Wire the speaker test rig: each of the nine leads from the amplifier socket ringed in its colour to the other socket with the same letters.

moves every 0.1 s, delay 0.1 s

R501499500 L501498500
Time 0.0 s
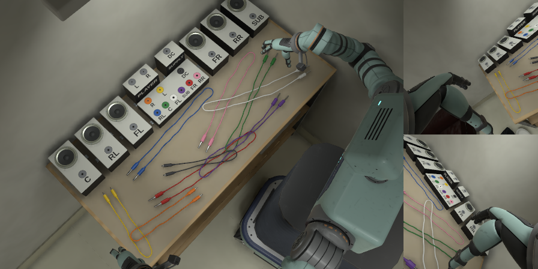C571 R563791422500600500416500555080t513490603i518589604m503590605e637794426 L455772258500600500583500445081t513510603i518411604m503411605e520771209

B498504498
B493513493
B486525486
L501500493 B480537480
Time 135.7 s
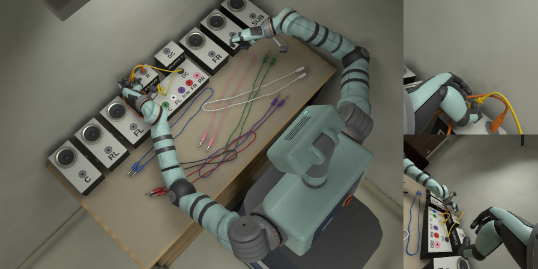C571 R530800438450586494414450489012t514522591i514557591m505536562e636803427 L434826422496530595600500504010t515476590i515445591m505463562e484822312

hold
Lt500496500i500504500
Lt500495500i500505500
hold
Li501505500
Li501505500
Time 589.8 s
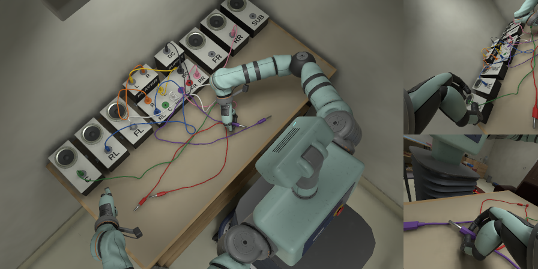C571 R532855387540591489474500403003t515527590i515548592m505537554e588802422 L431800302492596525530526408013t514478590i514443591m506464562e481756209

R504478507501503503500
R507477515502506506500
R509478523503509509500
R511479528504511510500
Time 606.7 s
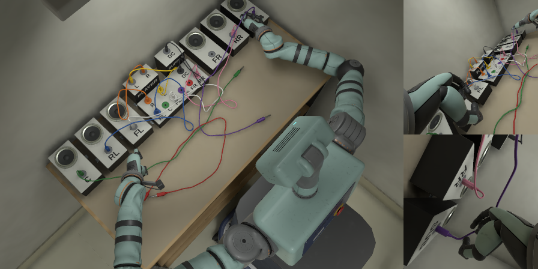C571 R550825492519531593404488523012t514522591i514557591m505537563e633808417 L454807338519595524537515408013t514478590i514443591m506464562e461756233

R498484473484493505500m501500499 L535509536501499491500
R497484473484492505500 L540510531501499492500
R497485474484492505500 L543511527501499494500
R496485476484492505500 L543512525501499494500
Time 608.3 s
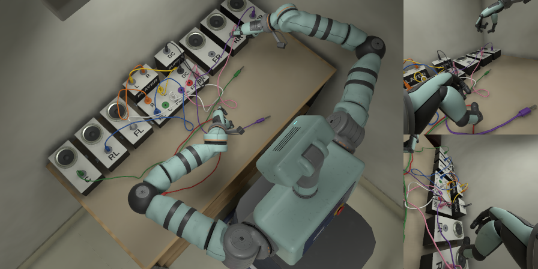C571 R536805452476595522403477494012t514522591i514557591m506537562e637778421 L526832384551582527545502411013t514478590i514443591m506464562e459785303

R493488481486492501500 L538520505501500498500e522527523
R495490485490494500500 L536520504501500498500e523526521
R497493490493496500500 L533518503500499498500e523525517
R498496494 L525513502e518518512
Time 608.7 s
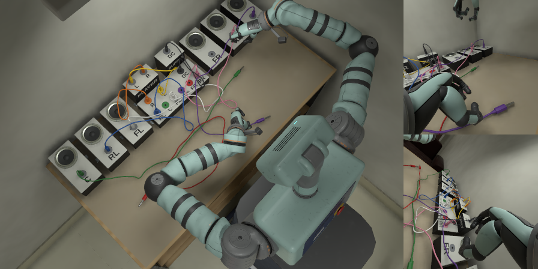C571 R533800444474597500404475487012t514522591i514557591m506537562e632780423 L543841387553580528545501411013t514478590i514443591m506464562e469797313

L516507501501500499500
L508503500
hold
hold
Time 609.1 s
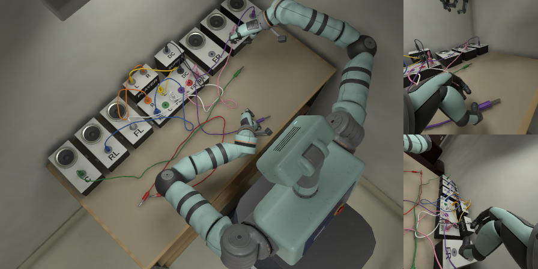C571 R532800442474597496404474487012t514522591i514557591m506537562e632780423 L551846388555579528546500411013t514478590i514443591m506464562e474803317

hold
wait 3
L499498498
R500498498
L499499499
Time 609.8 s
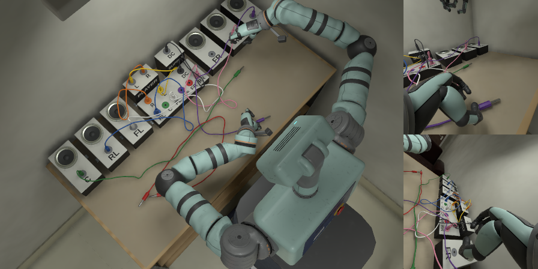C571 R532800442474597496404474487012t514522591i514557591m506537562e632780423 L551846388555579528546500411013t514478590i514443591m506464562e474803317

hold
hold
L504502500500501500500
L507506502
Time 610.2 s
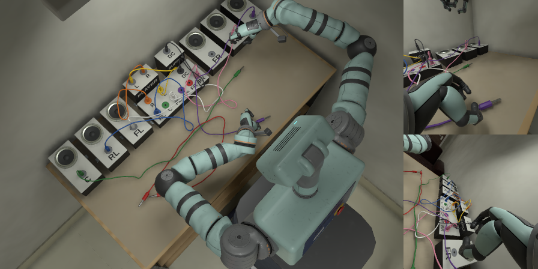C571 R532800442474597497404474487012t514522591i514557591m506537562e632780423 L551846388555579528546500411013t514478590i514443591m506464562e474803316

L511512505500502500500
L513516506500503500500
L510517504500502500500e510508505
L506515502
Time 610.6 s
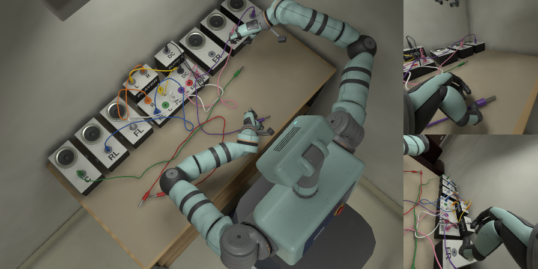C571 R532800442474597497404474487012t514522591i514557591m506537562e632780423 L555852390555579526543500410013t514478590i514443591m506464562e478807319

L503510500500501500500
L500505499
hold
L500499499
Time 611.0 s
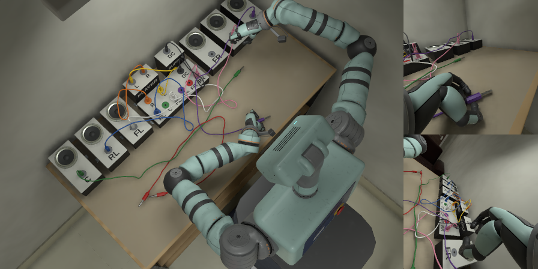C571 R532800442474597497404474487012t514522591i514557591m506537562e632780423 L557857391556579525542500409013t514478590i514443591m506464562e480810319

hold
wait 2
Lt500497500i500503500
Lt500495500i500504500
Li500504500
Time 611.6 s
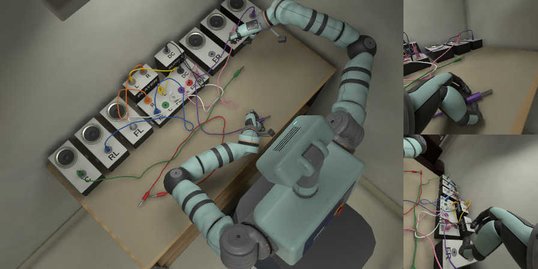C571 R532800442474597496404474487012t514522591i514557591m506537562e632780423 L557857391556579525542500409012t514478590i514443591m506464562e480810319

Li500504500
Li501504500
Lt500499500i500505500
Lt500498500i500505500
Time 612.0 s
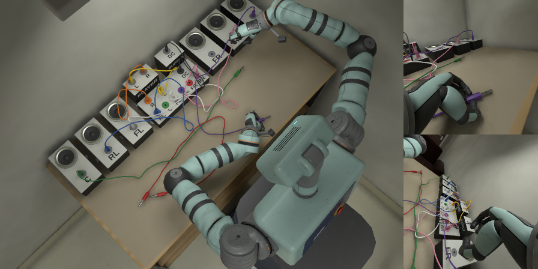C571 R532800442474597496404474487012t514522591i514557591m506537562e632780423 L557857391556579525542500409005t514473590i515448591m506464562e480810319

Lt501500500i500499500
Lt501496497i501505497
Lt502488493i503512492m500500498
Lt502481488i504519487m500500497
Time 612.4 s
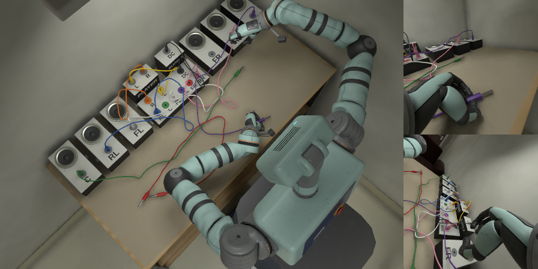C571 R532800442474597497404474487012t514522591i514557591m506537562e632780423 L557857391556579525542500409004t515473590i515450591m506464562e480810319

Lt502483490i504517489
Lt501485493i503514492m500500497
Lt501490495i502511494m500500497
Li502510495
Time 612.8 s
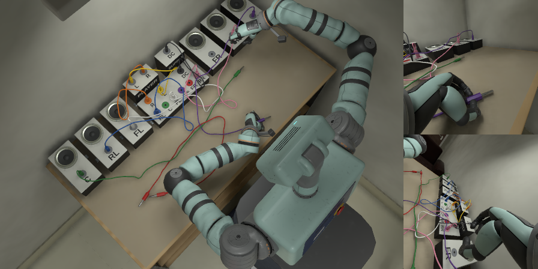C571 R532800442474597496404474487012t514522591i514557591m506537562e632780423 L557857391556579525542500409003t515473590i515451591m506464559e480810319

Lt501490495m500500497
hold
hold
L500497499i502510494m500500498
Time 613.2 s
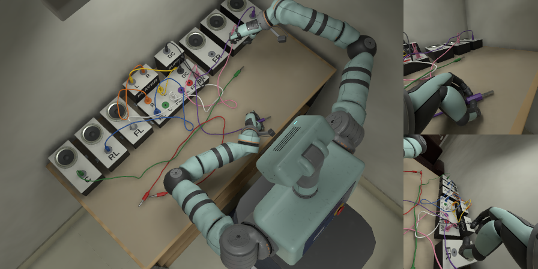C571 R532800442474597497404474487012t514522591i514557591m506537562e632780423 L557857391556579525542500409003t515473590i515451592m506464556e480810319

L500494499
L500489498
L499484499
L497479501499501502500m500499499
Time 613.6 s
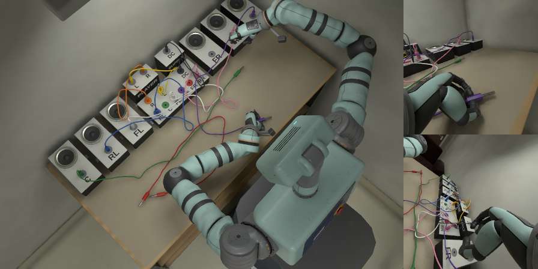C571 R532800442474597496404474487012t514522591i514557591m506537562e632780423 L556855391556579525542500409003t514473590i517451592m506464554e480809319

L493476503498502505500e495470509
L487474505497504509500
L482474508495505512500
L479475510494506514500
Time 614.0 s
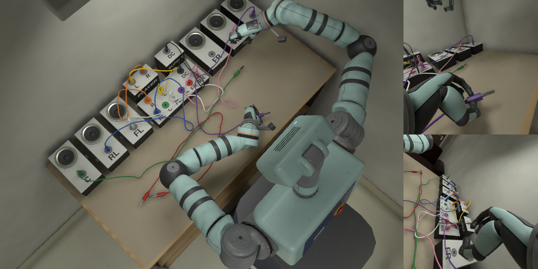C571 R532800442474597497404474487012t514522591i514557591m506537562e632780423 L553846393550584521539500408003t514472590i517451592m506463553e478797323

L477474510495506515500t502489495i501511493
L476474510495506516500t502490496i501510494
L477476510495506516500
L477479511496506516500
